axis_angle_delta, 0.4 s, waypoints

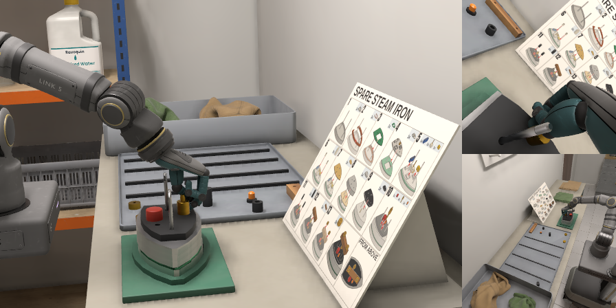R 444 -295 83, -1 -3 -100, 100 1 -1, 0, tips 24 55 90, 16 36 99, 5 38 52. Base. Camera 353 -1471 467, 13 96 -24, 99 -15 -4

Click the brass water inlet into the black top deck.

position: -0.3 -0.2 0.1; rotation: -0.19 0.85 -0.50 0.3; thumb: -0.6 0.7 -0.3; index: 0.6 -2.5 -1.9; middle: 0.0 0.0 0.0
base: 0.0 0.0 0.0
